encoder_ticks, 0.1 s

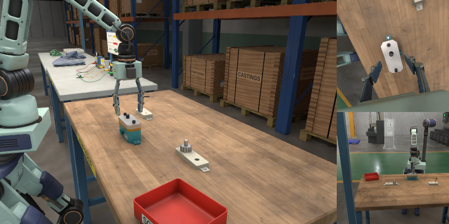R joints 30 13 31 116 -8 53 -100, 430 -19 120, -1 0 -100, 97 26 -1, 78. Torso joints 324. Base. Camera 373 -1008 431, 20 93 -31, 98 -21 0
2394,2192,2400,3370,1956,2657,906,78,324,0,0,2048

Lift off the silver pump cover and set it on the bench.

2387,2200,2397,3383,1944,2634,919,70,324,0,0,2048
